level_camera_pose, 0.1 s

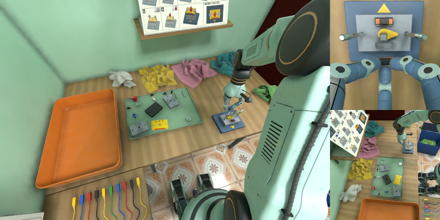R 329 554 398, 6 98 -21, -96 11 24, 7, tips 0 -15 146, 13 8 146, -3 2 145. Base. Camera 633, 0 83 56, 100 0 0
R582639349506598479404511524007t500500500i500500500m500500500 B500500500

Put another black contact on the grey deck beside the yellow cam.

R583641347506598480404511526004t500502499i498497499
